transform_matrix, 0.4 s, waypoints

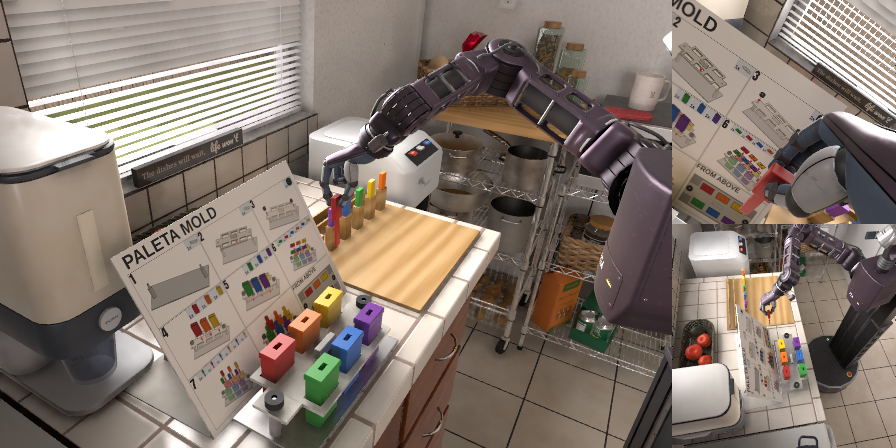R 564 -81 235, 5 17 -98, 97 -24 0, 7, tips 13 29 104, 19 49 105, 6 49 105, -8 34 50, -18 33 45. Base. Camera 353 724 643, 22 -85 -48, -96 -27 3
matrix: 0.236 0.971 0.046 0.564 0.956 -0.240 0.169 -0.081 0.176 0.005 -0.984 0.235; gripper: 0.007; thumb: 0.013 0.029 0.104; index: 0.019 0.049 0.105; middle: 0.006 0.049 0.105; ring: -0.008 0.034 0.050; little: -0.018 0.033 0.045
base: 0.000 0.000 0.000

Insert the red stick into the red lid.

matrix: 0.228 0.973 0.040 0.564 0.956 -0.232 0.178 0.028 0.182 -0.003 -0.983 0.237; gripper: 0.000; thumb: 0.014 0.044 0.099; index: 0.018 0.040 0.102; middle: 0.005 0.041 0.101; ring: -0.009 0.034 0.049; little: -0.018 0.034 0.043
base: 0.000 0.000 -0.001
